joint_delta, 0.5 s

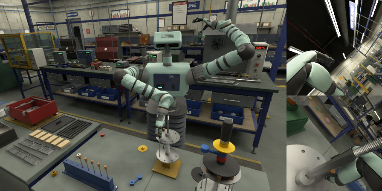R joints 103 30 -99 105 92 -98 147, 464 -12 255, 1 -6 -100, 97 -26 2, 6, tips 13 29 104, 20 46 106, 5 50 105. L joints 117 71 27 120 152 -54 76, -152 209 791, -39 -78 -50, 25 43 -87, 81, tips 13 10 103, 18 -89 104, 3 -90 105. Torso joints 315. Base. Camera 1212 62 812, -90 -19 -39, -19 98 -4

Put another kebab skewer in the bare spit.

R494496497497493502503501t500499500i500501500m500501500 Lt500500500i500500500 B500500500
